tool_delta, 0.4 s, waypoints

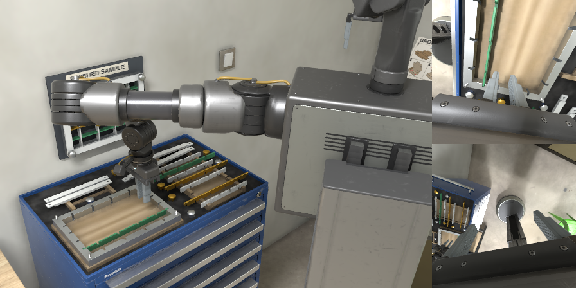R 436 353 1213, 0 100 0, 96 0 -26, 110. L -194 776 1065, 0 100 0, -66 0 75, 20. Base. Camera 850, 1 49 87, 100 -3 0

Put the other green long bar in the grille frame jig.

R500500501500500500500 L353572500500500500500 B500500500
